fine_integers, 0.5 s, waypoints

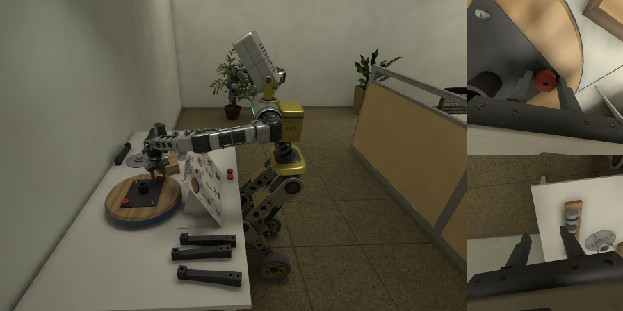R 231 -570 273, 20 0 -98, -16 99 -3, 52. L 587 149 81, 0 0 -100, -77 -64 0, 45. Base. Camera 217 1204 839, -1 -86 -51, -100 0 1
23098,-57012,27279,-2428,29263,-269,5230,58735,14863,8138,28414,-13364,-60,4458,0,0,0

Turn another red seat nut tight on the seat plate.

23068,-57010,27288,-2427,29263,-269,5230,58786,14858,8206,28411,-13400,-32,3958,-9,-1,0
